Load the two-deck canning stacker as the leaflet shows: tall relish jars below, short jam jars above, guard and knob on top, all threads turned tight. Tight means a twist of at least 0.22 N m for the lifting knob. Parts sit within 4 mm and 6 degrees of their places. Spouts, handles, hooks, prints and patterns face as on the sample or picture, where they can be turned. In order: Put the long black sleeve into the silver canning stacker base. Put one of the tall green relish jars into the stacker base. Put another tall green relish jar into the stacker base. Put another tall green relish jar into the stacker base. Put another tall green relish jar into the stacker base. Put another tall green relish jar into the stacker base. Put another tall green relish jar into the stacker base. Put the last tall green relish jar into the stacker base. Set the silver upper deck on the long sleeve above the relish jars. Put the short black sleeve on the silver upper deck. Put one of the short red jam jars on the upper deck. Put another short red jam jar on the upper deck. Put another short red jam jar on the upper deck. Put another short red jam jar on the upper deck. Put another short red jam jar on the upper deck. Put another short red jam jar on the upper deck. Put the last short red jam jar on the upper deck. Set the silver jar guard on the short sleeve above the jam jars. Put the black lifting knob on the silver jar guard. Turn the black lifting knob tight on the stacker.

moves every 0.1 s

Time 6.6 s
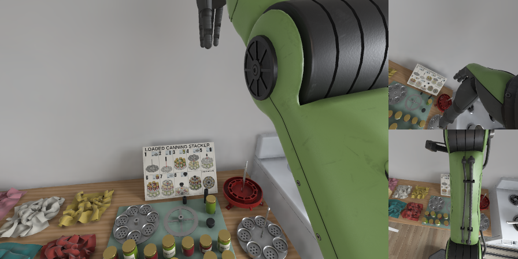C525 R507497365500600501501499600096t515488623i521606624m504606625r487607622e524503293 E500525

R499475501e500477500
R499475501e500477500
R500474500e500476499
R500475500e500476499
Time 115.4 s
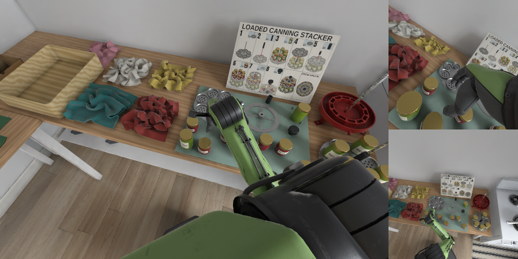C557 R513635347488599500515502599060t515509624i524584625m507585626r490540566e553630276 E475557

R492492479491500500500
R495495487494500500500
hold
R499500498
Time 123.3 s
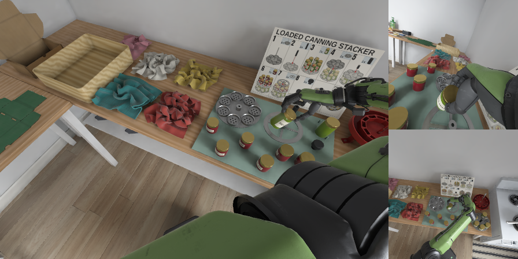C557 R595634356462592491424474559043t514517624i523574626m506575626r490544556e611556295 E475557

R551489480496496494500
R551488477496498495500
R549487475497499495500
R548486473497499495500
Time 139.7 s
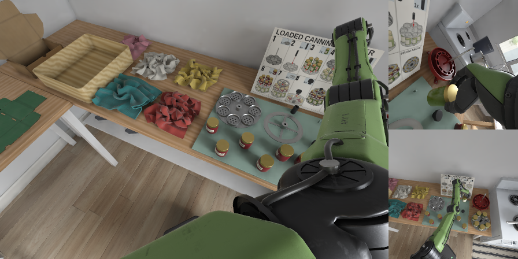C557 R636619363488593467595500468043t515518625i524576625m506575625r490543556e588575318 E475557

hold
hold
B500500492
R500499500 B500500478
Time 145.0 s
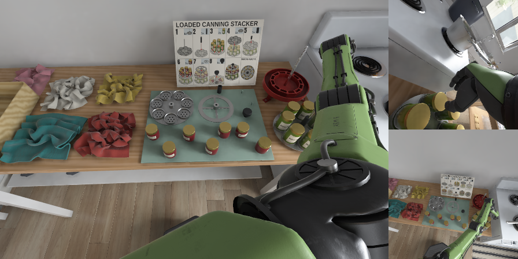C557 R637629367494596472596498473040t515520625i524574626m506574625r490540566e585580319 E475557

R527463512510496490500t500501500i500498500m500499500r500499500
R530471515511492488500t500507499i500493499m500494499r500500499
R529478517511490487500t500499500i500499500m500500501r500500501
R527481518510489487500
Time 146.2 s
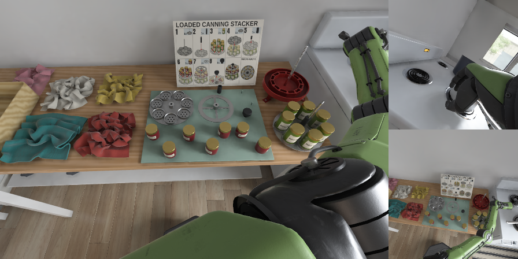C557 R665605390544588517587454515033t515523624i523571625m506570625r490540566e600575307 E475557

R504489518505483490500
R502489518504483491500
R499491517503483491500
R496492517502482492500
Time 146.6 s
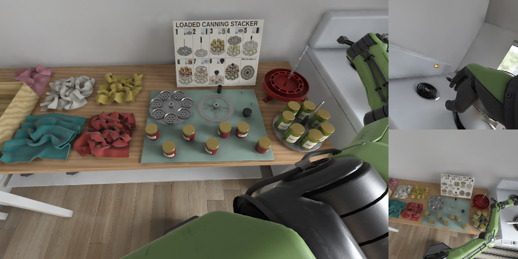C557 R666600398549581533575442532033t515523624i523571625m506570625r490540566e603573302 E475557

R492495516501482493500
R490496515501482493500
R487498514500481494500
R485500512499481495500
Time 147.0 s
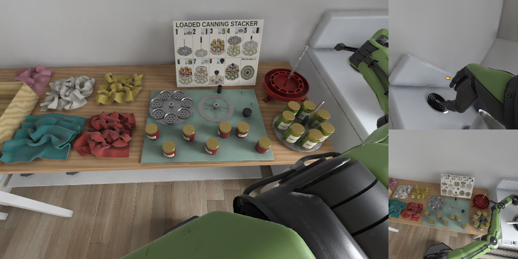C557 R662599404546576546558435550033t515523624i523571625m506570625r490540566e607570299 E475557

R482503511498481496500
R480505510497481497500
R477508508496481497500
R476509506496481498500
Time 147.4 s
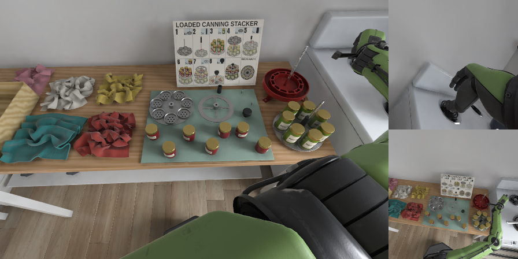C557 R653601409536577553539436566033t515523624i523571625m506570625r490540566e609566297 E475557

R475511504495481499500
R474513502494482500500
R472515499494482500500
R471516497493482501500
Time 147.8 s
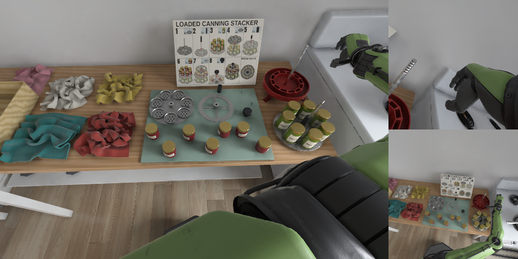C557 R641608409522581555520441579033t515523624i523571625m506570625r490540566e610563296 E475557

R472517494492482501500
R471520491491482502500
R471519489491483503500
R471520487490483503500
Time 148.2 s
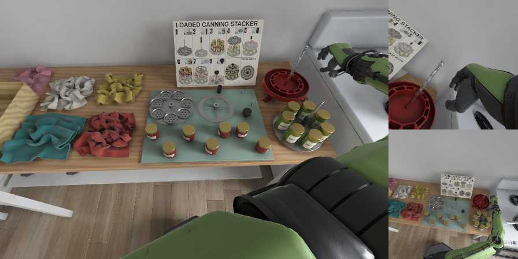C557 R629616405507588548500452588033t515523624i523571625m506571625r490540566e611559296 E475557

R471521484489484503500
R472520481489484504500
R473521479488484504500
R474520477488485504500
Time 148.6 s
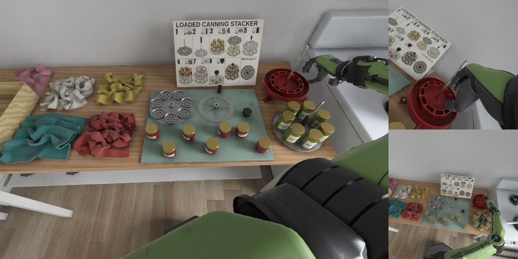C557 R618623398494593535484464592033t515523624i523571625m506571625r490540566e611555297 E475557

R474520474487486505500
R475518472487486505500
R478518471487487505500
R480516472487488505500
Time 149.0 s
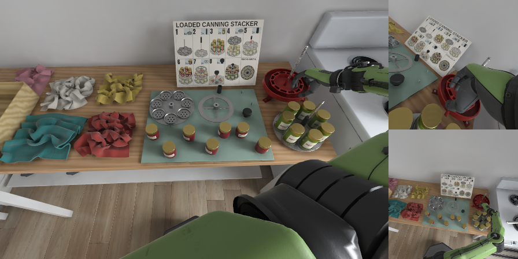C557 R607633385482597513466481592033t515523624i523571625m506571625r490540566e610553298 E475557

R483513475488490505500
R487509479491493504500
R491505485494495502500
R494503490496497501500
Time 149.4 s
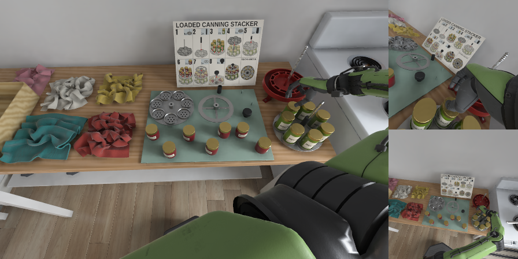C557 R601637377477597500457490590033t515523624i523571625m506571625r490540566e609552300 E475557

R497501495498498501500
hold
R500500500
hold
hold
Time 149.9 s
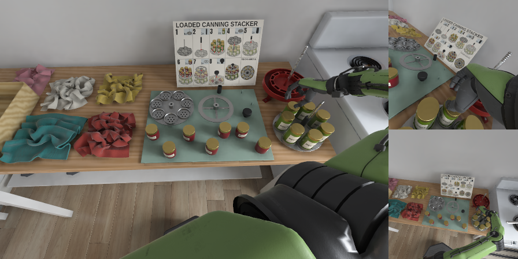C557 R601637376476597498456491590033t515523624i523571625m506571625r490540566e609551300 E475557

B500500506
B500500516
B500500529
R498500501 B500500540
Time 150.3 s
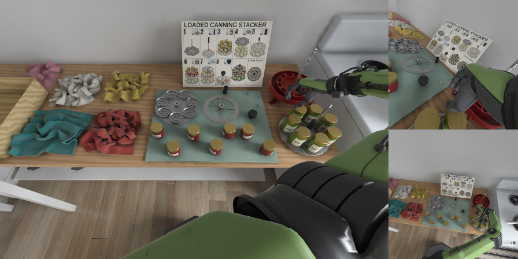C557 R601637376476597499457490590033t515523624i523571625m506571625r490540566e610551298 E475557

B500500551
B500500560
R499499501 B500500568
B500500574
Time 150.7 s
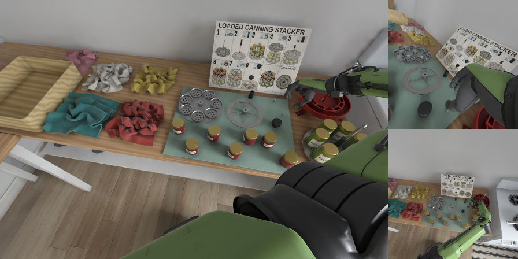C557 R600637376476597498456491590033t515523624i523571625m506571625r490540566e611551297 E475557

B500500579
R499500500 B500500582
B500500583
R499500500 B500500582
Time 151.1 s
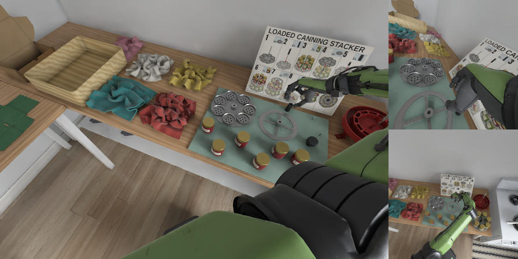C557 R600637376476597498456491590033t515523624i523571625m506571625r490540566e611551297 E475557

B500500580
B500500576
B500500570
B500500562
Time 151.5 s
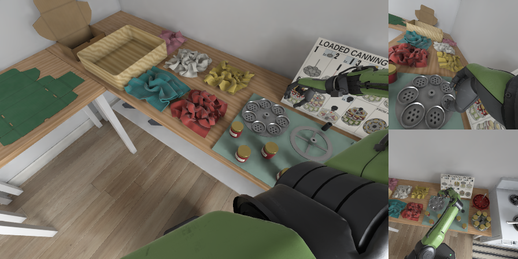C557 R600637376476597498456491590033t515523624i523571625m506571625r490540566e611551297 E475557

R501500499 B500500553
B500500543
B500500532
R501500499 B500500520
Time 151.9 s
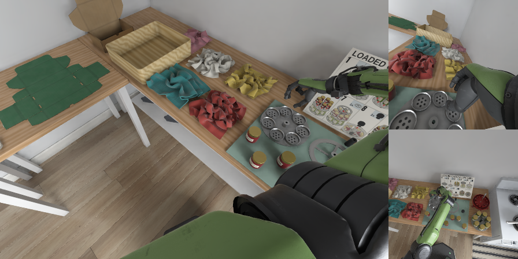C557 R601637376476597498456491590033t515523624i523571625m506571625r490540566e610551299 E475557

hold
R502500499
hold
hold
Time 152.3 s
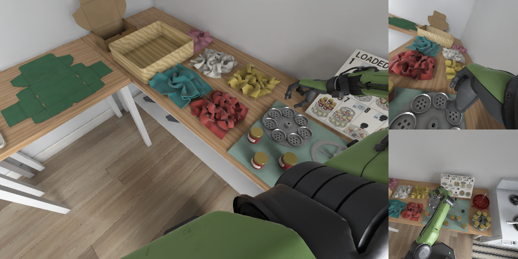C557 R601637376476597498457491590033t515523624i523571625m506571625r490540566e609551300 E475557

hold
hold
R501504496499500499500
R503509490498499499500
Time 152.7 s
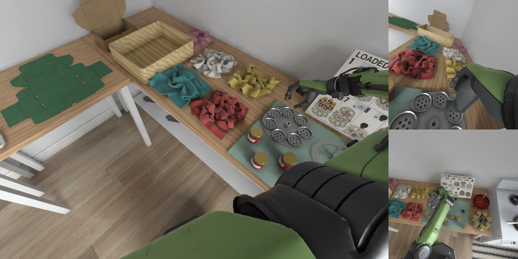C557 R601638375477597497456492590033t515523624i523571625m506571625r490540566e609551300 E475557

R505515484497498499500
R506518480497498498500
R505519480497498498500
R505517482497499499500
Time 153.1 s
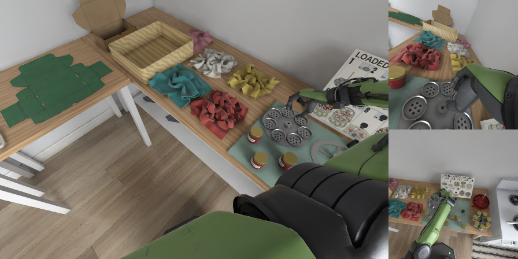C557 R604645367479597493454496589033t515523624i523571625m506571625r490540566e610554298 E475557

R503512487498501499500
R502508492
R500504496
hold
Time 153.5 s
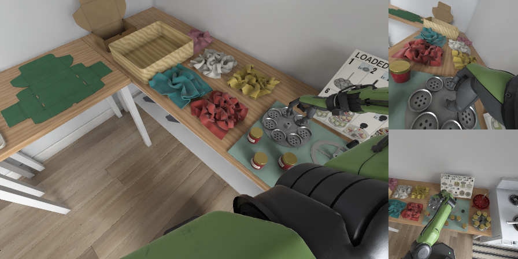C557 R605649364479598492455498589033t515523624i523571625m506571625r490540566e611555296 E475557

hold
hold
R500503501499504500500
R500507501499508500500
R500512500500511500500
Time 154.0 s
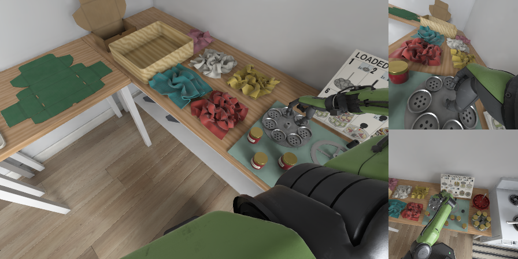C557 R605650364479597492460499592033t515523624i523571625m506571625r490540566e611556296 E475557

R500515500500514500500
R500517499500517500500
R500517499500519500500
R499515499500519500500
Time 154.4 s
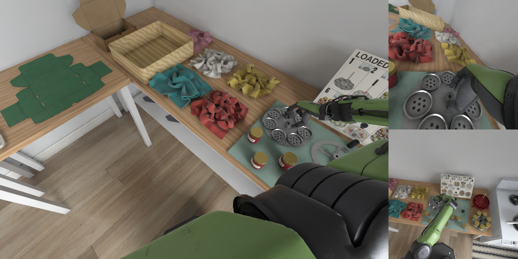C557 R605656364478597497481499598033t515523624i523571625m506571625r490540566e612559292 E475557

R499513499500518500500
R499510499501516500500
R500507500501513500500
R500504500500508500500
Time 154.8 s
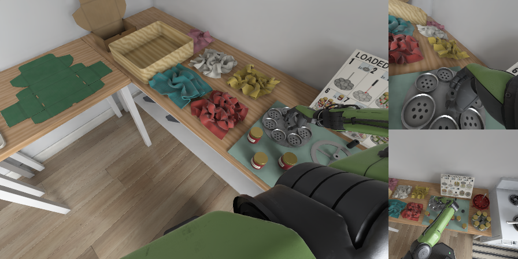C557 R604661364478597503505498600033t515523624i523571625m506571625r490540566e613562289 E475557

R500503500500505500500
hold
hold
hold
Rt500504500i500496500m500496500
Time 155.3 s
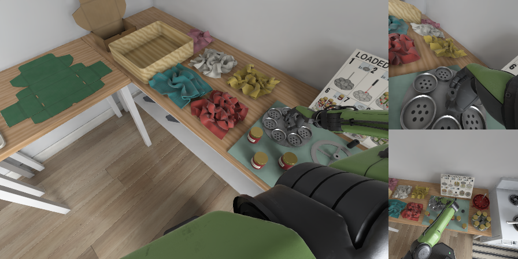C557 R604662364478597504509498600033t515523624i523571625m506571625r490540566e614562288 E475557

hold
Ri500496500m500496500
Rt500503500i500496500m500496500
Ri500496500m500496500
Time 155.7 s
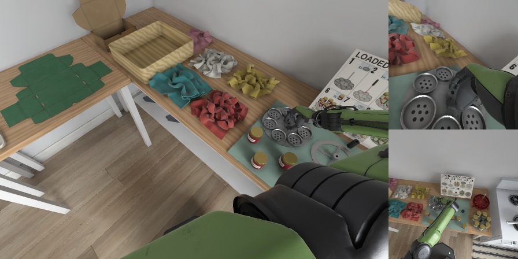C557 R604662364478597504509498600025t516527624i523566625m506566625r490540566e614562288 E475557

Rt499503500i500496500m500496500
Ri500496500m500495500
Rt500498500i500498500m500501500
Rt501511497i499495498m500495498r500500499
Rt503525492i498489496m500489495r500500497
Rt503530489i498487495m499487494
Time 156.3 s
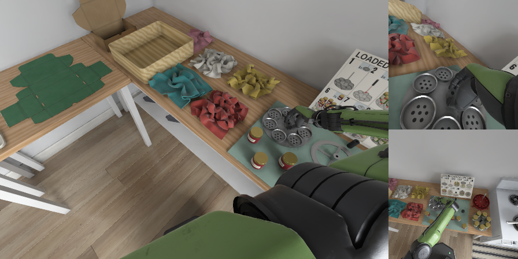C557 R604662364478597504509498600018t516529624i523562625m506562625r490540565e614562288 E475557

Rt502523492i499490496m499490495r500500497
Ri499489496m499488495r500500497
hold
Ri498489497r500500497
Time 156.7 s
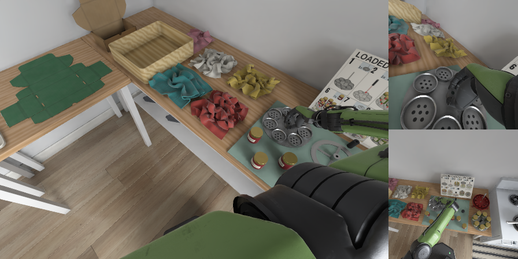C557 R604662364478597504509498600017t516530624i524562625m505562625r490540561e614562288 E475557

hold
Rr500501497
hold
hold
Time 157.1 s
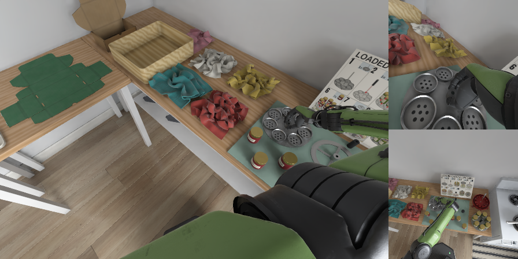C557 R604662364478597504509498600017t516530624i524562625m505562625r490541558e614562288 E475557

R499498499500496500500r500501498
R499496499500491500500
R500492500500487500500
R500489501500485499500t501526490i498487495m500487494r500501500
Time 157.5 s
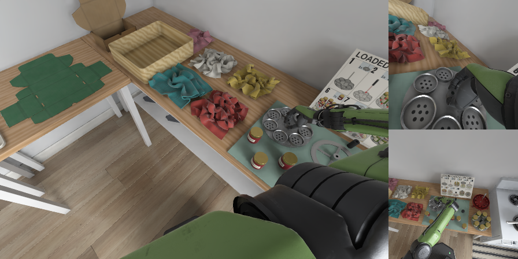C557 R604660363477597501498498600017t516530624i524562625m505562625r490542556e613562289 E475557

R500486501500483499500t502529488i498485494m500485493
R500483500500482500500t503532486i497484493m500484492
R501481499500481500500i497485494
R504481497500481500500
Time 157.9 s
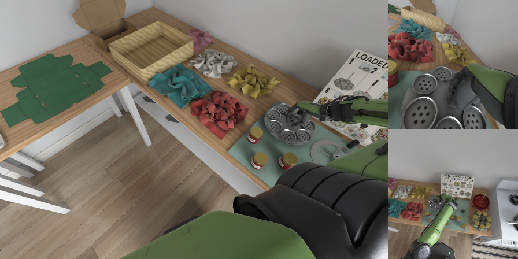C557 R605655363478597496473498596016t515530624i523561625m506562625r490543556e612558292 E475557

R510483491500481500500
R518485484500481500500
R528486476500482500500
R535486469500483500500
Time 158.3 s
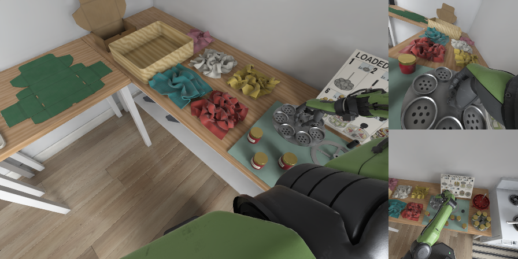C557 R612649357480597490448498585016t515531624i523561625m506562625r490543556e612557294 E475557

R538485465500485501500
R538483464499488501500
R537482464499491501500
R536479464499493500500
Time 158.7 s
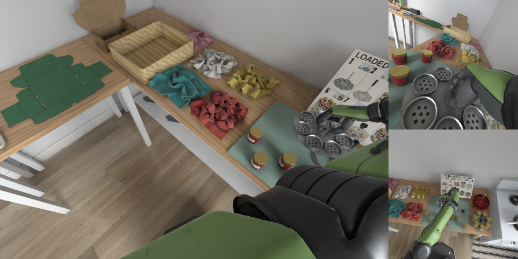C557 R628643343481597487434497575016t515531624i523561625m506562625r490543556e613559290 E475557

R535475466500495500500
R534471468500496500500
R532466470
R529462473499500499500
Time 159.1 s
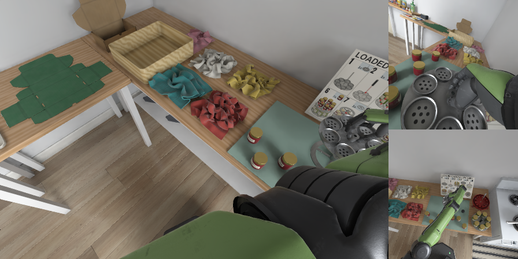C557 R642632330482597486429497571016t515531624i523561625m506562625r490543556e614561287 E475557

R526460476499502499500
R521460478
R515464481500502500500
R509470484500502500500
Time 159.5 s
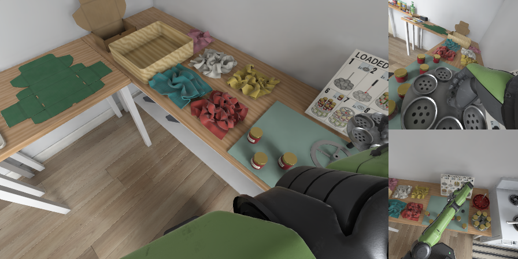C557 R652616321482597486431498573016t514531624i523561625m506562625r490543556e614561287 E475557

R505479489
R502486493
R500493497
hold
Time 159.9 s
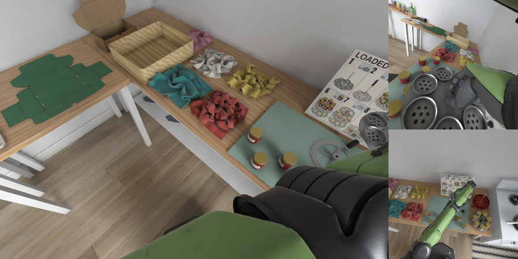C557 R654610317482597486432498573016t515531624i523561625m506562625r490543556e614561286 E475557

hold
hold
R499498499500501500500
Rt505532486m499483492 B500500497
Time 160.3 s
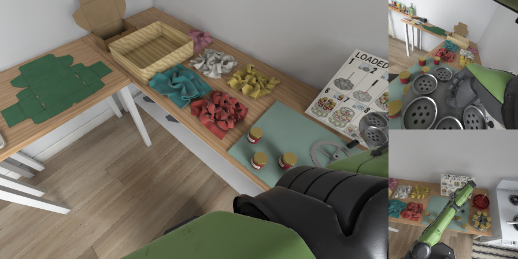C557 R653611317482597486432498574016t515531624i523561625m506562625r490543556e614561286 E475557

B500500486
B500500470
R500498498 B500500454
R501499497 B500500442
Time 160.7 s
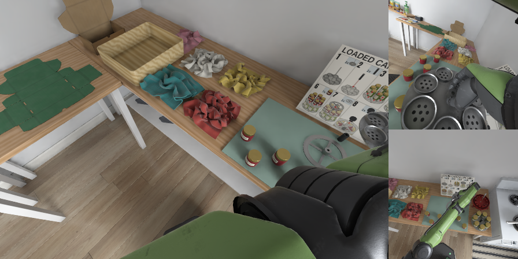C557 R654610317482597486433498574016t515531624i523561625m504562625r490543556e614561286 E475557

B500500432
R500498498 B500500425
B500500423
B500500425
